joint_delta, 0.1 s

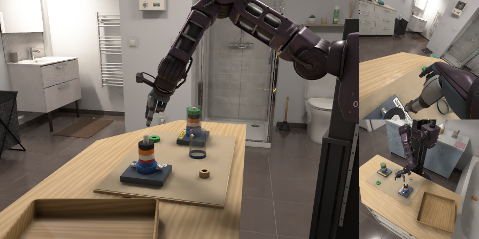R joints -14 127 -33 105 -96 62 -17, 282 -587 999, 20 -22 -96, -74 -67 0, 47, tips 12 -1 105, 12 80 106, 5 37 61, -9 35 53, -18 33 49. Torso joints 681. Base. Camera 1010 12 1282, -80 -53 -29, -55 83 0

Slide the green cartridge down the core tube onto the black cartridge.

R535475391497443440524501t500500500i500501500m500500500r500500501l500500500 B500500500
